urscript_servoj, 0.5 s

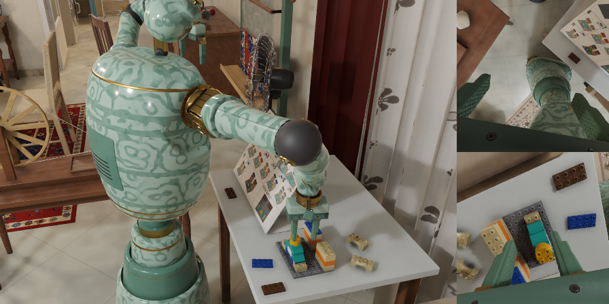R joints 41 105 -79 132 -128 58 146, 241 -444 136, -1 0 -100, -82 57 1, 46. L joints 131 55 -84 124 -105 134 -154, 350 223 486, 1 2 -100, 1 -100 -2, 110. Torso joints 333. Base. Camera -512 -1035 932, 55 68 -49, 77 -64 -1
servoj([0.7209, 1.8370, -1.3712, 2.3096, -2.2342, 1.0174, 2.5549]) # right
rq_move(149) # right
servoj([2.2784, 0.9544, -1.4715, 2.1700, -1.8395, 2.3310, -2.6861]) # left
rq_move(0) # left
set_torso([0.333])
set_base([0.000, 0.000, 0.0000])

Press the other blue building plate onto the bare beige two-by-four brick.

servoj([0.7207, 1.8335, -1.3684, 2.3077, -2.2340, 1.0217, 2.5537]) # right
servoj([2.2764, 0.9542, -1.4763, 2.1648, -1.8435, 2.3297, -2.6918]) # left
set_base([-0.041, -0.003, -0.1443])
